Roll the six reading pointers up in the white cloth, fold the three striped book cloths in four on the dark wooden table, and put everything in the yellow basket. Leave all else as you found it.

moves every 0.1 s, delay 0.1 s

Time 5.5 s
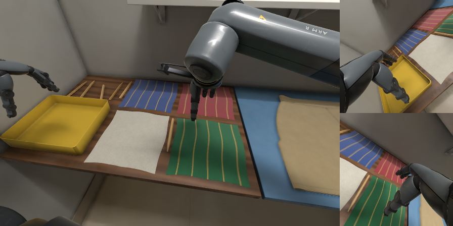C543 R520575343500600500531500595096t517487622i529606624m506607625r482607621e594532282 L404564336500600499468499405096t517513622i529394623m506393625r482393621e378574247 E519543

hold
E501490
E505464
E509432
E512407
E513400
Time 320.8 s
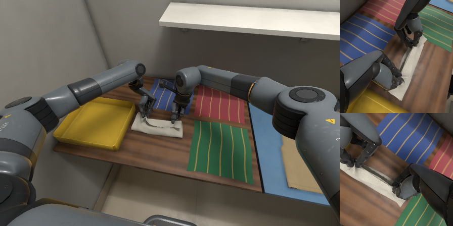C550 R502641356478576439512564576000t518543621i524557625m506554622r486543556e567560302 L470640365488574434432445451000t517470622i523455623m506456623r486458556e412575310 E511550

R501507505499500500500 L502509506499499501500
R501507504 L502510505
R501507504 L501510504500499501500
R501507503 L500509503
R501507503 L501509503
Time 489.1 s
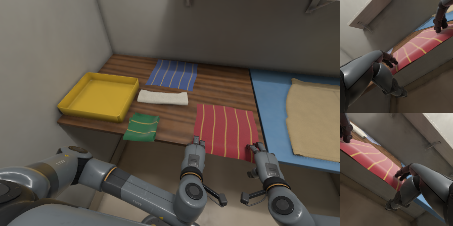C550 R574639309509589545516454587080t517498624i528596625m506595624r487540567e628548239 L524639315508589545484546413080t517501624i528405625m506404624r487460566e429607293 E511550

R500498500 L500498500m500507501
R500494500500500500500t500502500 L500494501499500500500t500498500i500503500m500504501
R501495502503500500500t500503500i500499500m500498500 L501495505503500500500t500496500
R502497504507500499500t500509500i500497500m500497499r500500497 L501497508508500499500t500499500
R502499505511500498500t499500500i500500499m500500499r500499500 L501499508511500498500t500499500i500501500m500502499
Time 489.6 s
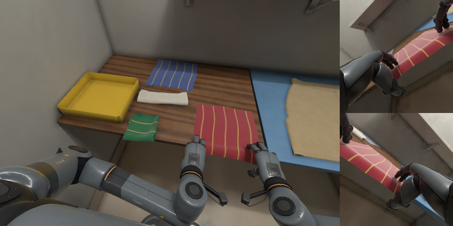C550 R574637309509587548516451586075t517501624i528592625m506592625r487540567e628548238 L524637316508587548484549414074t517499624i528408625m506409625r487460566e429607293 E511550

R501500504513500497500t500504500i500496500m500497499r500500499 L501500508513500497500t500493500i500504500m500505499r500499498
R501500502514500497500t500499500i500499500m500499500r500500501 L501500507513500497500t501500500i500501500m500500499r500499500e503497505
R501500502514500497500i500498500m500498500 L500500506513500497500t500494500i500504500m500503500r500500499e504497506
R501500502513500497500t500501500i500498500 L500500506513500498500t500500499i500501500m500500501r500500502
R500500501513500498500t500506500i500495500m500496500r500500499 L500500506513500498500t500496500i500503500m500503500r500500501
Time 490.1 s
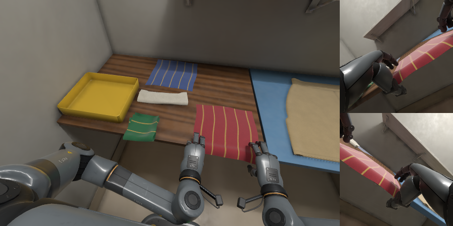C550 R575636311513572568513431571069t517504624i527589624m506589624r487540566e627556242 L524637320513573568486569429067t517495624i527411625m506412624r487460566e430606295 E511550

R500500501512500498500t500503499i500498500m500498500r500500501 L500501504512500497500t500500499m500501500r500500501
R500501501510500498500t500503500i500497500m500497500r500500499 L500501503510500498500t500496500i500502500m500502500
R500502500509500498500t500500499i500499500r500500501 L500502503509500499500t500490500i500505500m500505500r500500498
R500502500507500499500t500504500i500497500m500498500 L500502502507500499500t500498500i500501500m500501500r500501500
R501502500505500499500t500510500i500494500m500495500r500500499 L500501501504499499500t500494500i500503500m500503500r500500499
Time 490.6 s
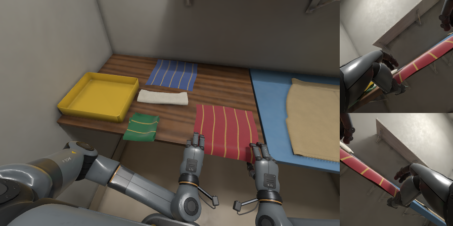C550 R575636312515557581511418556061t517508623i527585624m506586624r487540566e625564246 L525636323515557581488582444056t517488624i527415625m506416624r487460566e432606295 E511550

R500501500503500499500t500504500i500496500r500500501 L499501501503499499500t499500500i500503500m500503500r500500501
R500501499t500504500m500498500r500500499 L499501500t500497500i500502500m500502500e498503496
R500500499i500498500m500499500r500500501 Lt500492500i500504500m500504500r500500499
R500499498i500499500m500499500 L500499498t500498500i500504500r500500501
R499497498t500507500i500496500m500496500r500500498 L500497498t500496500m500503500r500500499
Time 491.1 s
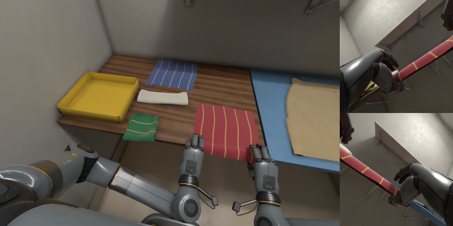C550 R575636312515554583510416553049t517515623i527580625m506582624r487540566e625566246 L524637323515554583490584447047t517483624i527419625m506419625r487460566e433607294 E511550

R500496498t500503500i500496500m500496500r500500501 L500496498t500501500r500500501
R500495499t500504500i500495500m500495500r500500501 L499495499t500497500i500505500m500505500
R499495499t500502500i500496500m500495500 L499494499
R499494499t500503500i500495500m500496500 L499494499t500496500i500505500m500505500e496501496
R500494499t500503500m500496500 L500494499t500496500i500505500m500505500e496502496
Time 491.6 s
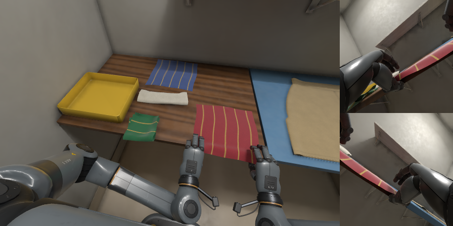C550 R575634311516554583510416553038t517520624i526574625m506575624r487540567e625565245 L524634322515554583490584447039t517481624i526425625m506425625r487460567e432607294 E511550

R500495498t500501500i500499500m500499500 L500495498i500502500m500502500
R499495498t500508499i500497500m500496500r500500498 L500496498t501490498i500505499m500505499r500500497
R500496498t500503500i500496500m500496500r500500499 L499496498t500497500i500504500m500504500r500500501
Rt500504500m500496500 Lt500497500i500504500m500505500r500500501
R499499499t500502500i500496500m500496500r500500501 L500499499t499499501i500503501m500504501
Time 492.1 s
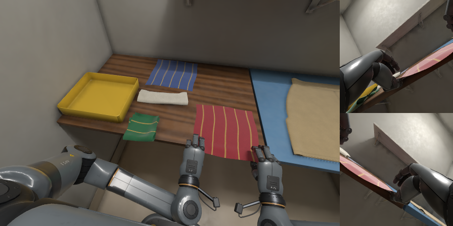C550 R575631310516554583510416553027t517525623i525568625m506569624r487540566e626563244 L524632321515554583490584447025t517474623i525432625m506432624r487460567e431608293 E511550

R499499498t500503500i500496500m500496500 L500500499t500497500i500504500m500505500
R499500498t500503500i500496500m500496500 L500500498t500497500i500505500m500505500e497503494
Rt500503500i500495500m500496500 Lt500496500i499506500m500505500e497503494
R500501499t500503500i500495500m500496500 L499500499i500505500m500505500
R500501499t500503500i500495500m500496500 L499501499t500496500i500505500m500505500
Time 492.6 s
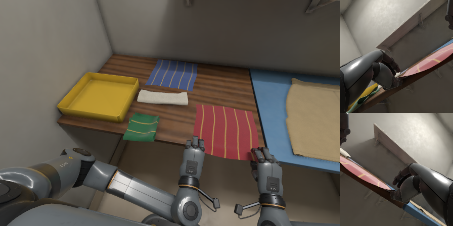C550 R575631310516554583510416553018t517529623i525563625m506564624r487540567e626563244 L524632320515554583490584447015t517470623i525438625m506438625r487460567e430609292 E511550

R500501498t500503500i500495500m500496500 L500502498t500496500i499506500m500505500
R500501498t500504500i500495500m500496500 L500502498t500496500i499506500m500505500
R500501499i500495500m500495500 Lt500496500i499506500m500505500
R499501500t499504500i500495500m500495500 L500501499t500496500i499507500m500505500
Rt499504500i499495500m500495500 Lt500496500i499506499m500505500
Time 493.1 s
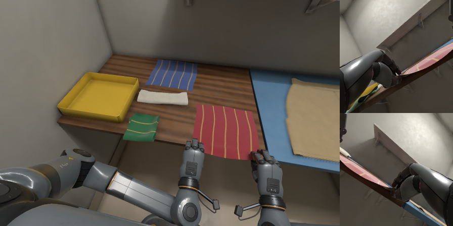C550 R575632309516554583510416553006t517534623i524555625m506557624r487540567e626564244 L524632320515554583490584447002t517464624i524446625m506446625r487460567e430609291 E511550

Rt500504500i499494500m500495500 Lt500496500i500505499m500506500
Rt500504500i499494499m500495500 Lt500495500
Rt500505500m500495500 Lt500494500
Rt500506500m500494500
Rt501509497i500495498m500496498r500500499 Lt501489496i499507497m500505497r500500499
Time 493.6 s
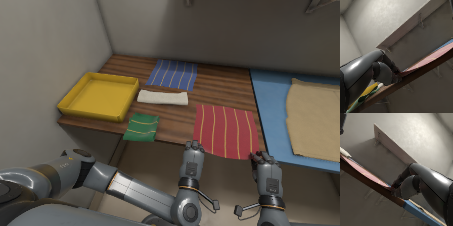C550 R575632309516554583510416553000t516535625i524551625m506552626r487540567e626564244 L524633319515554583490584447000t516463625i524449625m506451626r487460567e430609291 E511550

Rt502518494i499490496m500492495r500500497 Lt502481493i499511496m500509495r500500497
Rt503525490i499486494m500489493 Lt503476490i499514494m500511493
Rt503525491r500500497 Lr500500497
Rr500500497 Lr500500497
Rr500500497 Lr500500497
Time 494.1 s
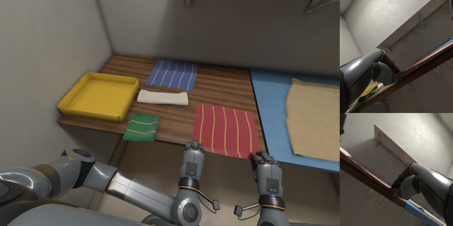C550 R575632309516554583510416553000t515535624i524551625m506550625r487540563e626564244 L524633319515554583490584447000t516461624i524449625m506453625r487460564e430609291 E511550

Rr500500497 Lr500500497
Rr500500497 Lr500500497
hold
Rr500501497 Lr500499497
hold
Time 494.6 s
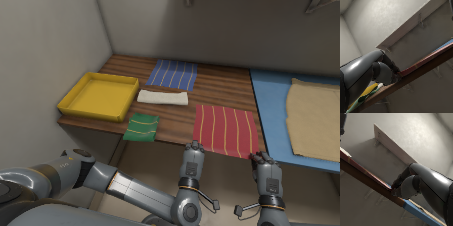C550 R575632309515554583510416553000t515536624i524550625m506550625r487540559e626564244 L524633319515554583490584447000t516461624i524449625m506453625r487460559e431609291 E511550

hold
Rr500501499 Lr500499499
hold
Rr500501499 Lr500499499
Lr500499499
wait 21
R500499500499500500500 L500498501499500500500
R501497502498500500500 L500497502498500500500
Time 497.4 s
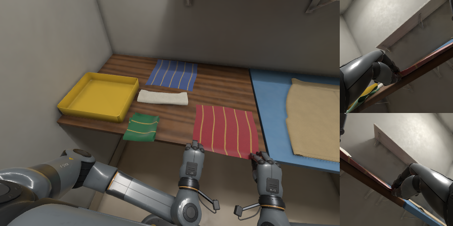C550 R575632309515554583510416553000t515536624i524550625m506550624r486543556e626564244 L524633319515554583490584447000t516461624i524449625m506453625r486457556e430609291 E511550

R501495504497500501500 L500495504497501501500
R501493505496500501500 L500493505496501501500
R502491506494501501500 L501491507494500501500
R502490508493501501500 L501490508493500501500
R502489510492500501500 L502488509492500501500
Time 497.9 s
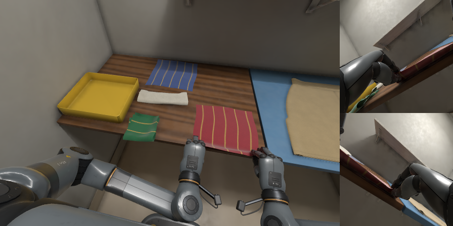C550 R575629311515561578512421560000t515536624i524550625m506550624r486543556e627559242 L525629322515561578488579440000t516461624i524449625m506453625r486457556e429608292 E511550

R502488510491500502500 L502487510491500502500
R503486512490500502500 L502486512490500502500
R503484513489500502500 L502485514489501502500
R503484514488500503500 L502485514489501502500e500493509
R503485514488500503500 L502485514488500502500
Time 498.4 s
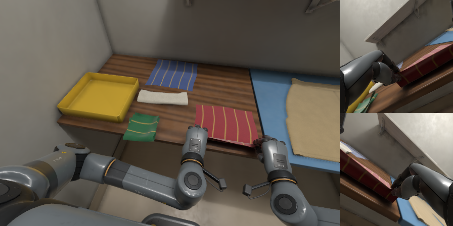C550 R577622318513575565514434574000t515535625i524550625m506550624r486543556e628547237 L526623328512575565486566426000t516461624i524449625m506453625r486457556e428606294 E511550

R504485515488500502500 L503485514488500502500
R504485515487500502500 L503484514488501502500
R504485515487500503500 L502485515487501503500
R504485515488500503500 L502486515487500503500
R504487515488500503500 L503487515488500502500
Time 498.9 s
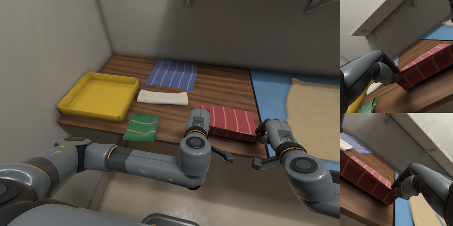C550 R578615325509589545517454587000t515535625i524550625m506549624r486543556e627537231 L527615336509589545483545413000t516461624i524448625m506453625r486457556e430603298 E511550

R504488515487500502500 L503488515488500502500e510493510
R503490515487501502500 L502490515487500503500
R503492515487501503500 L502492515487500503500
R504493515487500503500 L503493515487501503500
R504494514486500503500 L503494515487501503500
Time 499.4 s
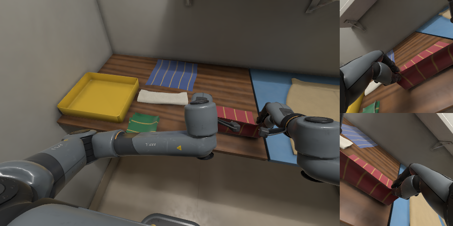C550 R580610333504597522518478596000t515537624i524550625m506549624r486543556e626533233 L529610343504598522482522404000t516461624i524448625m506453625r486457556e436600303 E511550

R503495515486500502500e496489521 L503496515487500503500
R503498515486500502500e495490524 L502498516487500503500
R504501517487501503500 L502501517487500502500
R504505517487501503500 L503504518487500502500
R504507518488500502500 L504508519488500502500
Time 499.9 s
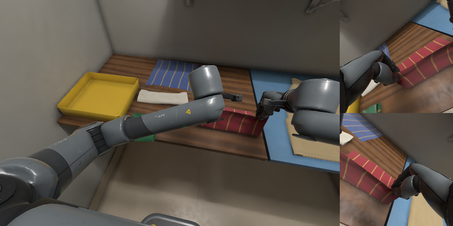C550 R581609340499600497519503598000t516537624i524550625m506549624r486543556e624528243 L530609351499600496481496402000t516460624i524448625m506453625r486457556e444597307 E511550

R504509519488500502500 L504510520488500502500
R504511520488500502500 L504512520489500502500
R504512520489500502500 L504513520490500502500
R505515519490500502500 L504515520490500502500
R505517518491500502500 L504517519491500502500
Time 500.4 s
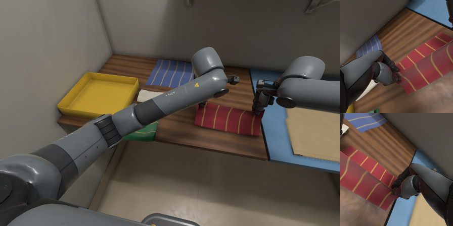C550 R583615350495597475518526595000t516538624i524550625m506549624r486543556e619528260 L532615361495597474482474405000t516460624i524448625m506453625r486457556e452593310 E511550

R504517518492500502500 L504518518492500502500
R503515516494500501500e487506524 L503517517494500501500
R503514514495500500500 L502515515496500501500
R502512512496500500500 L503514512497500500500e506489506
R502512509 L502513510497500500500e503488507
